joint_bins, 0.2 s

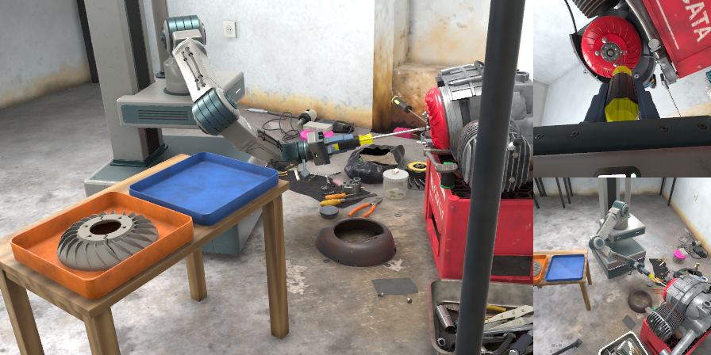R joints 61 106 37 115 -66 -80 68, 558 -16 335, 97 13 19, 11 50 -86, 31. Torso joints 99. Base. Camera 746 -1589 952, -25 87 -42, 97 25 -6

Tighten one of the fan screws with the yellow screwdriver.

115 120 121 128 138 112 44 49 128 128 128 128
